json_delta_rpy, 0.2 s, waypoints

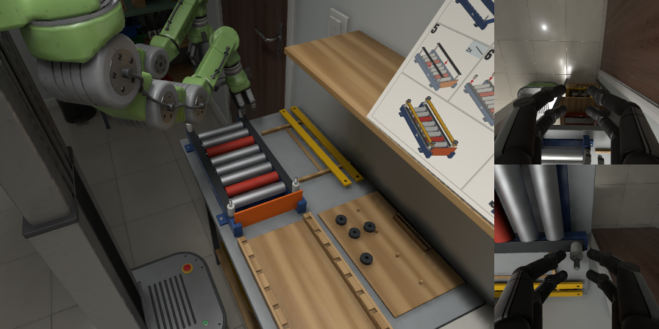R 492 234 90, 22 -1 -97, 1 100 -1, 31, tips 18 -23 147, 18 24 147, -18 23 147, -18 -23 147. L 434 492 150, 0 0 -100, 100 -1 0, 31, tips 18 23 147, 18 -23 147, -18 -23 147, -18 23 147. Base. Camera 118 -758 799, 25 69 -68, 92 -39 -5

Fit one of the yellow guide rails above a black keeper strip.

{"right": {"position": {"x": 0.3, "y": -0.5, "z": 19.8}, "grip": 0.25, "thumb": {"thumb_x": 0.0, "thumb_y": -0.1, "thumb_z": 0.0}, "index": {"index_x": 0.0, "index_y": 0.1, "index_z": -0.1}, "middle": {"middle_x": 0.0, "middle_y": -0.1, "middle_z": -0.1}, "ring": {"ring_x": 0.0, "ring_y": -0.2, "ring_z": -0.1}}, "left": {"position": {"x": 7.0, "y": -10.6, "z": -3.6}, "rotation": {"roll": -0.2, "pitch": -0.2, "yaw": 0.0}, "thumb": {"thumb_x": 0.0, "thumb_y": 0.3, "thumb_z": 0.0}, "index": {"index_x": 0.0, "index_y": 0.5, "index_z": -0.1}, "middle": {"middle_x": 0.0, "middle_y": -0.1, "middle_z": -0.1}, "ring": {"ring_x": 0.0, "ring_y": 0.1, "ring_z": -0.1}}}
